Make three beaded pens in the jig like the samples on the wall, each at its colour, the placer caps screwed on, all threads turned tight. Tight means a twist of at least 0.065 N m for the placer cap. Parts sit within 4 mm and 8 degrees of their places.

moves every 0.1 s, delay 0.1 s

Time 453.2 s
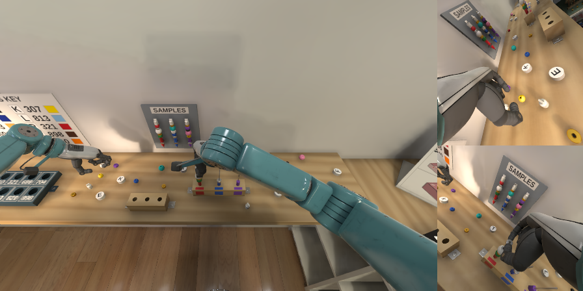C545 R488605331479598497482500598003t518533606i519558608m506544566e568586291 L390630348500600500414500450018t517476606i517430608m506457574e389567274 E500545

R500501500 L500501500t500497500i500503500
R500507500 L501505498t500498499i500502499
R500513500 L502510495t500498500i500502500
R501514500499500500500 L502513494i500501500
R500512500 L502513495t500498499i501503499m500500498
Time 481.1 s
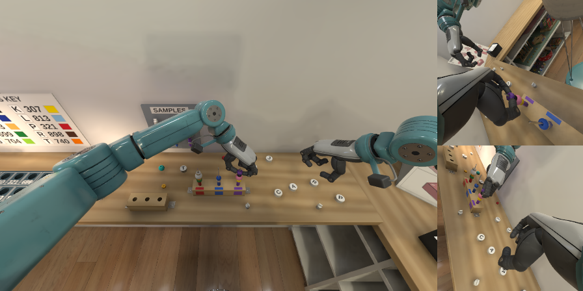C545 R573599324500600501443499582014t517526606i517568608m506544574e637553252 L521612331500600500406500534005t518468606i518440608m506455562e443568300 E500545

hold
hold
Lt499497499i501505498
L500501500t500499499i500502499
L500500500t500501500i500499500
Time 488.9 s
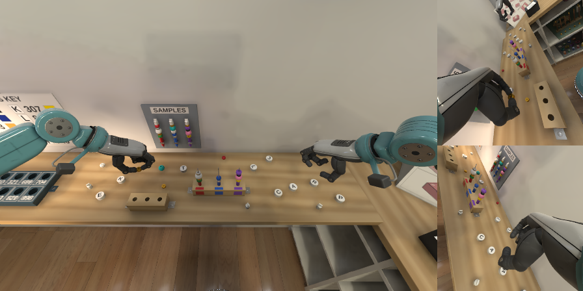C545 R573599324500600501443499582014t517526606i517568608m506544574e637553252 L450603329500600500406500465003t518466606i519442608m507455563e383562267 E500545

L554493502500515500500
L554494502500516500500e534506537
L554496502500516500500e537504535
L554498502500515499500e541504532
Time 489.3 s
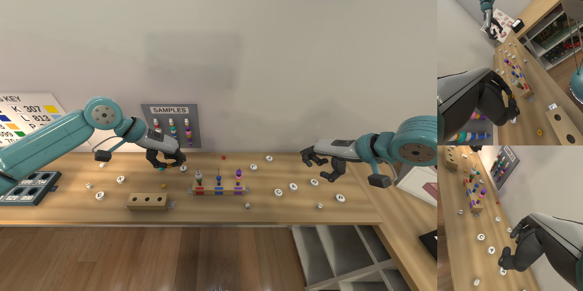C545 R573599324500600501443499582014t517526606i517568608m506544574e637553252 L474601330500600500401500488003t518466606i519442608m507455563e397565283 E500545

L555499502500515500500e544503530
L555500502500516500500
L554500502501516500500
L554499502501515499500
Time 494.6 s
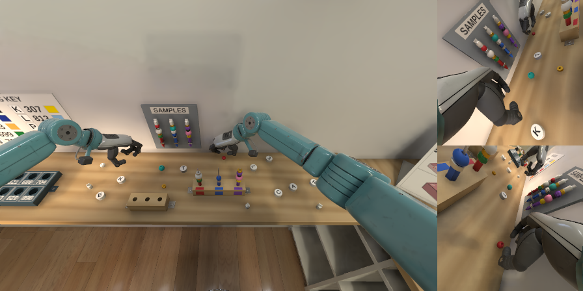C545 R509630369503598521401500517014t517526606i517568608m506544574e570573299 L418620352501600500443500418015t517475607i517432608m507457574e382565265 E500545

L447516511500481501500
L448517510500481501500
L450515510501482501500
L455514509501484501500
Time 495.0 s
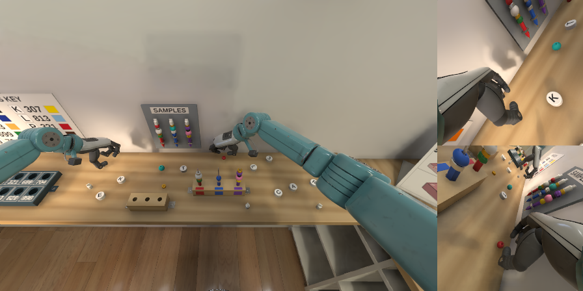C545 R509630369503598521401500517014t517526606i517568608m506544574e570573299 L395627356501600500469500405015t517475607i517432608m507457574e382566264 E500545

L465511507500487500500
L476507505500491500500
L487503503500495501500
hold
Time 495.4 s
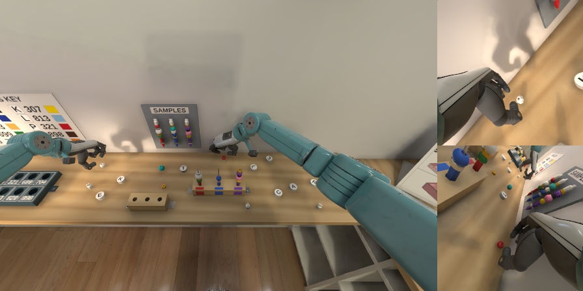C545 R509630369504598521401500517014t517526606i517568608m506544574e570573299 L384631358501600500482500402015t517475607i517432608m507457574e383567265 E500545

hold
hold
hold
R499505500
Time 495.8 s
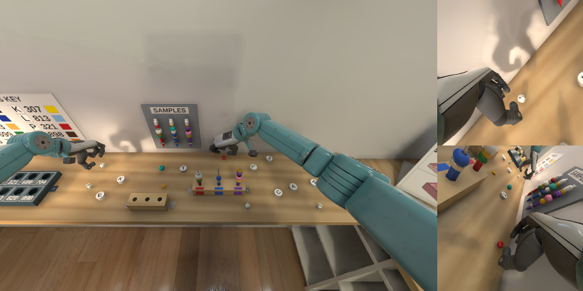C545 R509630369503598521401500517014t517526606i517568608m506544574e570573299 L384631358500600500483500402015t517475607i517432608m507457574e383567265 E500545

R499511500
R499514500
R500513501
R500510501
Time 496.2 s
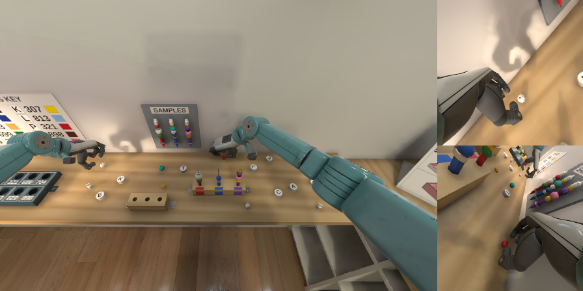C545 R509636369503598520401500517014t517526606i517568608m506544574e567575298 L384631358500600500483500402015t517475607i517432608m507457574e383567265 E500545

R500508500
hold
hold
hold
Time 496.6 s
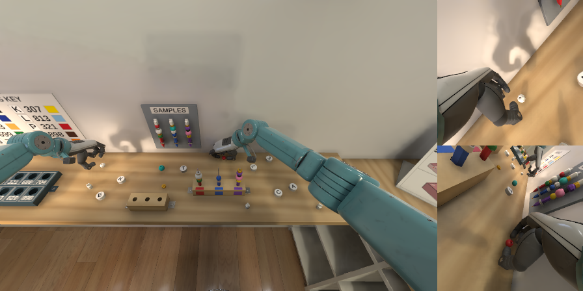C545 R509637369503598521401500517014t517526606i517568608m506544574e566575298 L384631358500600500483500402015t517475607i517432608m507457574e383567265 E500545

R500501501t500505500i500495500
hold
Ri500495500
Rt500502500i501495500
Ri501495500
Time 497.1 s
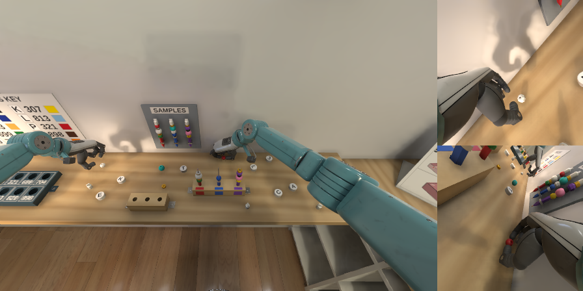C545 R509637369503598521401500517007t517531606i518563608m506544574e566575298 L384631358500600500483500402015t517475607i517432608m507457574e383567265 E500545

Rt500502500i501495500
Rt500499499i500499499
Rt500501498i500498498m500500499
Rt501504498i501496497m500500497
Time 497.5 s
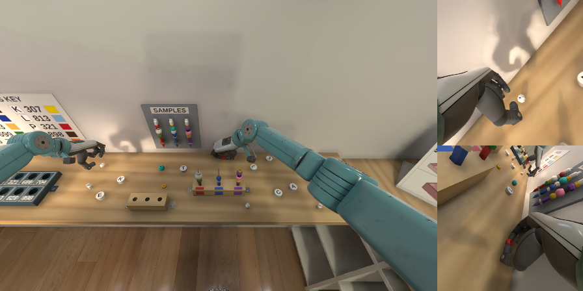C545 R509637369503598521401500517006t517531606i518559608m506544574e566575298 L384631358500600500483500402015t517475607i517432608m507457574e383567265 E500545

R500499500t501505498
R500492499500499500500m500500497
R500483499500497500500t500504498i500494498m500500497
R498471495500493500500t500504499m500500497
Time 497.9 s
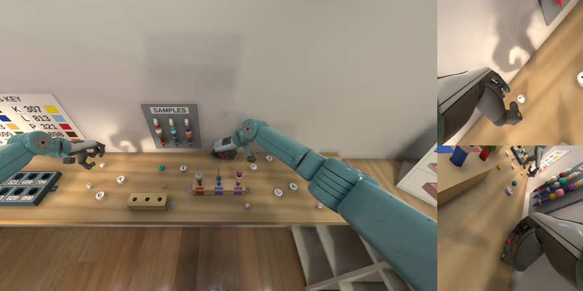C545 R509635369503598521401500516003t518533605i519559607m507544570e567574298 L384631358500600500483500402015t517475607i517432608m507457574e383567265 E500545

R494462490500490500500m500500497
R489459482500488500500e516487505
R485461473499488500500t500504498i501494497m500500497
R482465467499487500500
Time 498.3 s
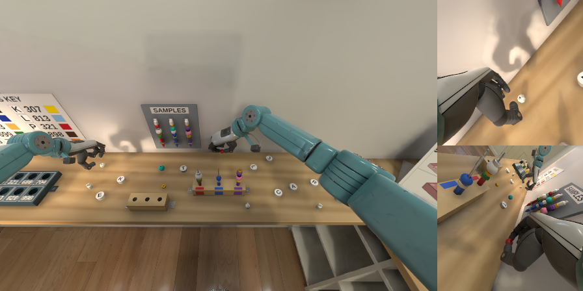C545 R505619363500598521400500501003t518533606i518559608m507544567e574569300 L384631358500600500483500402015t517475607i517432608m507457574e383567265 E500545

R479468464499487500500m500500497
R477471461499487500500
R477475461500487500500
R478480462500487500500m500501499
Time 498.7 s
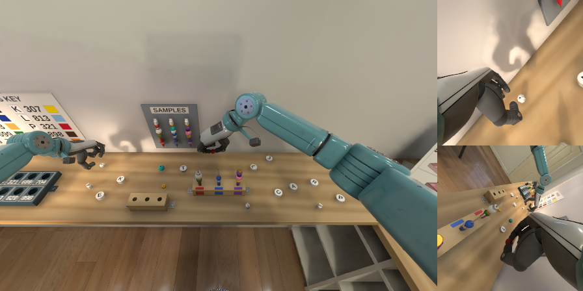C545 R496606347496598521402500482003t518533606i518559608m507544563e576567301 L384630358500600500483500402015t517475607i517432608m507457574e383567265 E500545

R480485464499488500500
R483491471499491500500
R488496480499494500500e497498501
R494499489
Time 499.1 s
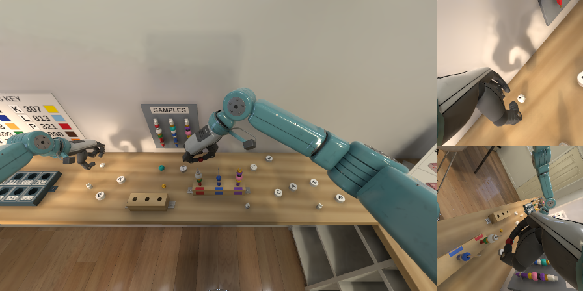C545 R488600332493598520406501466003t518533606i518559608m507545563e574566301 L384630358500600500483500402015t517475607i517432608m507457574e383567265 E500545

hold
hold
hold
hold
R499506500 L502505500
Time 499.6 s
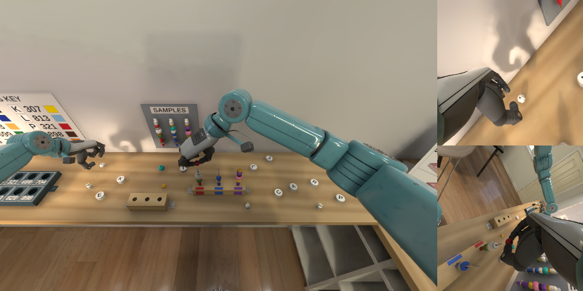C545 R487600331493598519406500466003t518533606i518559608m507545563e574566301 L384630358500600500483500402015t517475607i517432608m507457574e383567265 E500545

R499511500 L504511499
R499511500 L505514499
R500509500 L504512499
R500509500 L503510499
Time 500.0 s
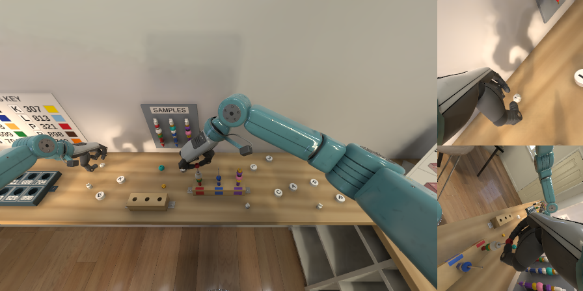C545 R487604331493598519406500466003t518533606i518559608m507545563e573568300 L385635358500600500483500402015t517475607i517432608m507457574e385569265 E500545

R500510500 L502508499
R500510500 L502505500
R500510501
R501507501
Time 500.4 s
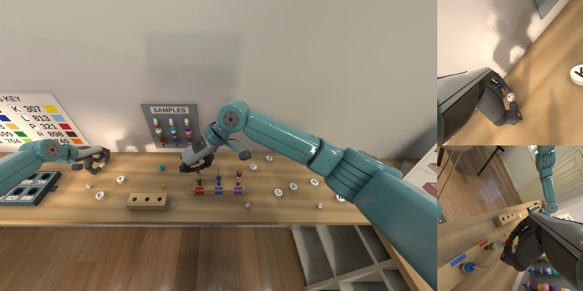C545 R487609332493598519406500466003t518533606i518559608m507545563e573570300 L386638358500600500483500402015t517475607i517432608m507457574e385570266 E500545

hold
hold
hold
hold
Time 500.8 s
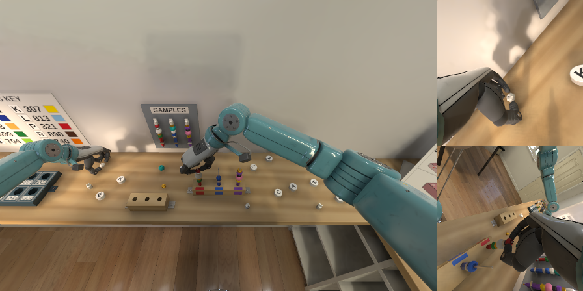C545 R487609332493598519406500466003t518533606i518559608m507545563e573571299 L386638358500600500483500402015t517475607i517432608m507457574e385570266 E500545

R500501500t500502499i501496498 Lt500496500i500504500
Rt500501500i500499500 L500501500t500495500i500505500
Rt500499500i500501500 Li500505500
R500498500t500498500i500501500 Li501505500
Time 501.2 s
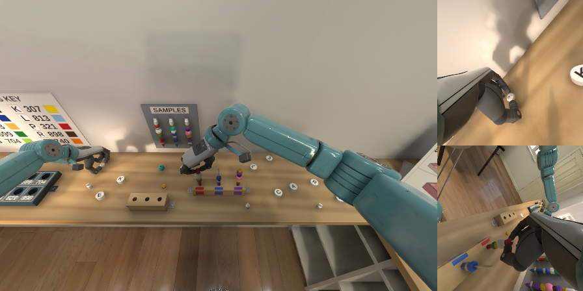C545 R487609332493598519406500466005t518532606i518560608m507545563e573571299 L386638358500600500483500402008t517470607i518437608m507457574e385570266 E500545

R500489500500501501500t500498500i500502500 Lt500498500i501505500
R502481500500504501500t500497500i500502499 L500499500t500498500i500505500
R510479498499508501500t499494500i499507499m500499503 L501492499500502500500t500501499i500501499
R520483497499512501500m500499506 L503483499500506500500t500499498i500502498m500500498
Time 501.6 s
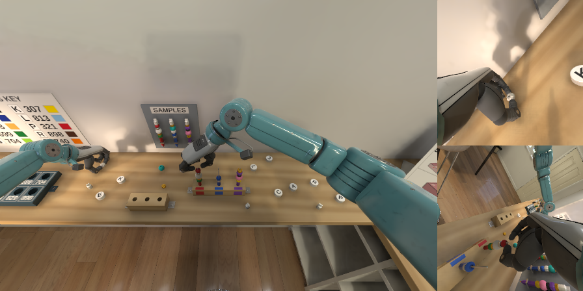C545 R490602331494598519403499474012t517527606i518565608m507544564e576569300 L387635357500600500480500402007t517470606i518440608m507457574e385570265 E500545

R531491495498516501500t500498500m500500506 L513478497500511500500t501496497i501504497m500500497
R538497494498518501500m500500506 L524478494500514500500m500500497e493489496
R541500494498518501500m500500506 L533481492500517500500t501495499i501505498m500500497
R541501493497518501500 L538483491500518500500t500496499i501506498m500500497
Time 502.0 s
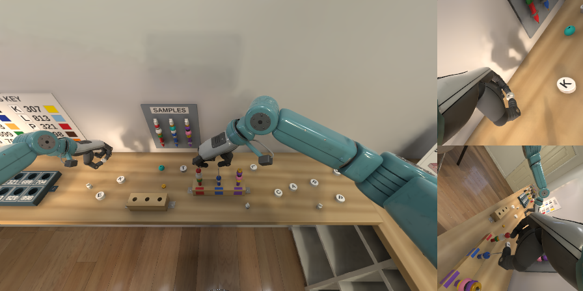C545 R504601329497598518400497497014t517526606i517568608m507544572e593570295 L395628356500600500462500407005t518468605i518440607m507457571e382566264 E500545

R541502493497518501500 L540485491500519499500m500500497
R541503494497518501500 L540485491500519499500m500500497
R541505494498519501500e536497475 L541485491500519500500
R540506494498519501500 L540485491500519500500m500500497
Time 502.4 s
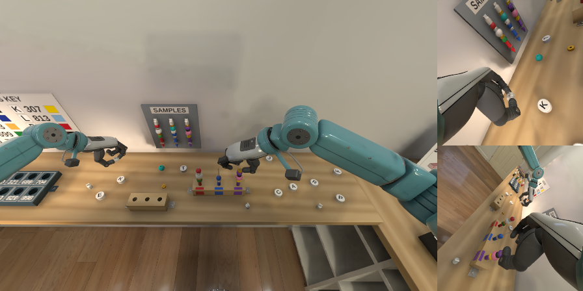C545 R522602326499599515403496525014t517526606i517568608m507544574e609570284 L413621352500600501438500422004t518468606i518440608m507456567e382565265 E500545

R540507494497518501500 L540485491499518500500
R540509494497518501500 L540485491499518499500m500500497
R540510494498518501500 L540485491500519499500
R540511493498518501500 L540485491500519500500e509498514
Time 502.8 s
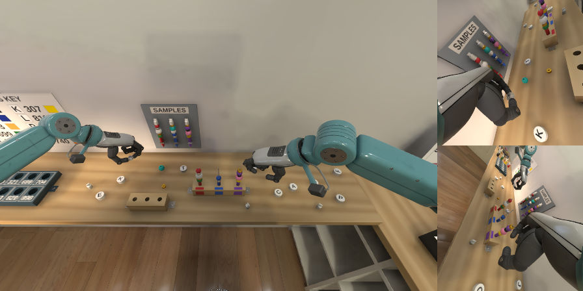C545 R540606324501599511414495550014t517526606i517568608m507544574e622568271 L430614348500600500419500442004t518468606i518440608m507456564e385566269 E500545

R540512494498518501500 L541486491500518500500m500499499
R539514495498519501500 L540487491500518500500
R538516494498519502500 L541487490499519500500
R538517494497518501500 L541487491499519500500
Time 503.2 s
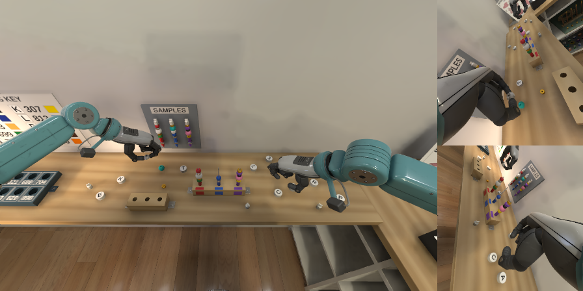C545 R559612321501600508434495575014t517526606i517568608m507544574e632564257 L450608343500600500405500470005t518468606i518440608m507455563e391565276 E500545

R538517495497518501500 L541489490500519500500
R537519495498518501500 L541490491500518500500
R537520494498519501500 L542491491500518499500
R537520494498519501500 L542492490500519499500
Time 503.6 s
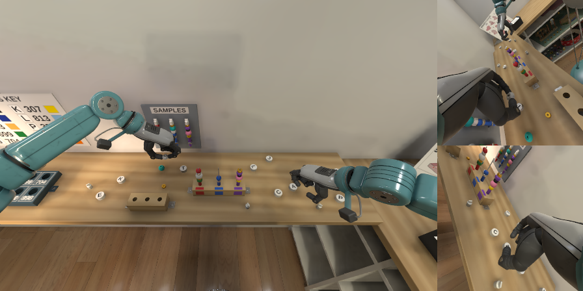C545 R573620319501600504453497588014t517526606i517568608m507544574e637558247 L466604340500600500400500494005t518468606i518440608m507455563e400566285 E500545

R536520495498518501500 L542493490500519500500e528496521
R534519495498517501500 L542494491500518500500
R529515496498515501500 L542495491500518500500
R522511497499511501500 L543496490500519500500
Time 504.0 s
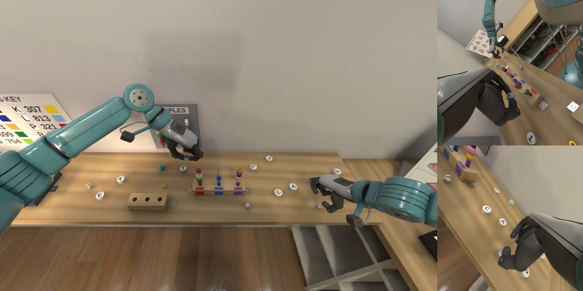C545 R587628316500600501477499597014t517526606i517568608m507544574e639553242 L484601336500600500402500522005t518468606i518440608m507455563e413565294 E500545

R511506498499506500500 L542497490500518500500
L540498491500517500500
R500500500 L533499492500514500500
L524499494500510500500
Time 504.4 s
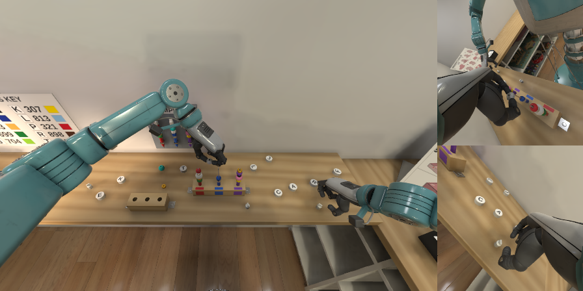C545 R590629316500600500482500598014t517526606i517568608m507544574e639552241 L501601332500600500411500546005t518468606i518440608m507455563e429564300 E500545

L512499497500506500500
hold
hold
hold
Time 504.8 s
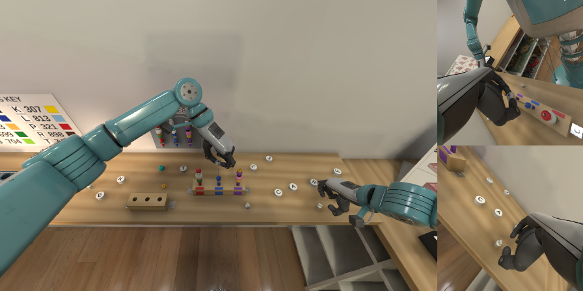C545 R590629316500600500482500598014t517526606i517568608m507544574e639552241 L504600331500600500414500550005t518468606i518440608m507455563e433564301 E500545

L500506501
L500512501
L500513501
L501511501
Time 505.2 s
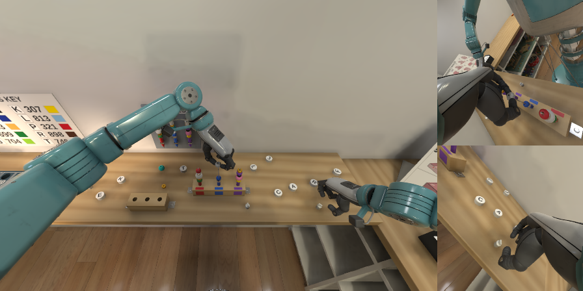C545 R590629316500600500482500598014t517526606i517568608m507544574e639552241 L504604332500600500413500550005t518468606i518440608m507455563e433565300 E500545

L501506500
L500502499
hold
hold
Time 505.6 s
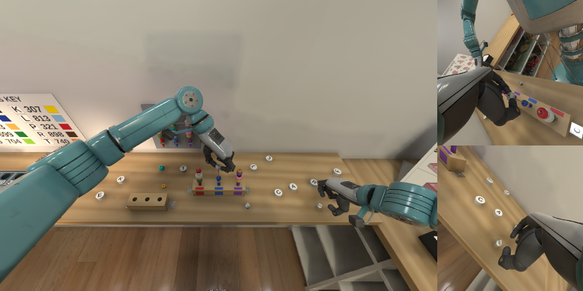C545 R590629316500600500482500598014t517526606i517568608m507544574e639552241 L504606332500600500413500550005t518468606i518440608m507455563e433566300 E500545

L501507499
L502514498t498497498i501507496
L501519499
L500520500
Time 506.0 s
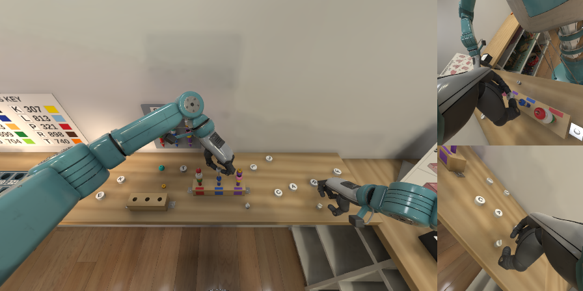C545 R590629316500600500482500598014t517526606i517568608m507544574e639552241 L505611331500600500413500550005t517467606i518440608m507455563e434569299 E500545

L500519500e500505498
L500514500
L500507501
L500502500500499500500
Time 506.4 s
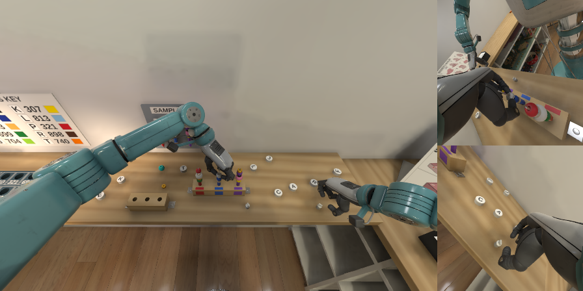C545 R590629316500600500482500598014t517526606i517568608m507544574e639552241 L505617331500600500413500550005t517467606i518440607m507455563e434570298 E500545

hold
hold
Lt500498499i501505498
L500501500t500499500i500502500
Lt500501500i500499500
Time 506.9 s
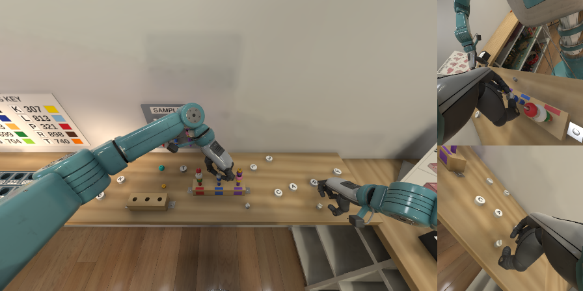C545 R590629316500600500482500598014t517526606i517568608m507544574e639552241 L505617331500600500413500549005t517468606i518440608m507455563e434570298 E500545

L500498500t500502500
L500490500t500503500i500499499
L500480500t500503501i500498500
L499471500501497500500t499505500i499494499m500500502
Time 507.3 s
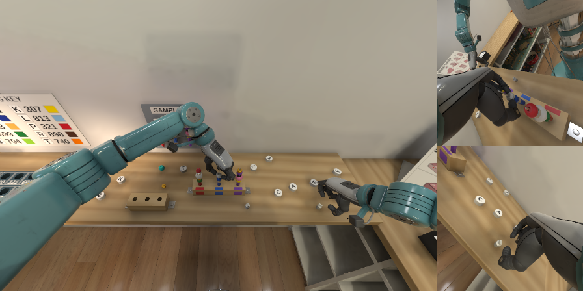C545 R590629316500600500482500598014t517526606i517568608m507544574e639552241 L505613331500600500413500549009t517471607i518438608m507455563e434569299 E500545

L497467501501493500500t500506500i499492500m500501506
L490474504502488500500
L483483507503485500500m500500506
L478493509503483500500m500500506
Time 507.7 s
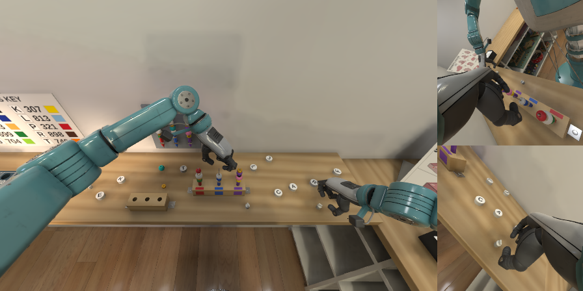C545 R590629316500600500482500598014t517526606i517568608m507544574e639552241 L501602333500600504406498535018t517477607i517430608m507456569e426565299 E500545

L476500510503482500500
L475505510503482500500
L474508510503482500500e473501488
L475510510503482500500
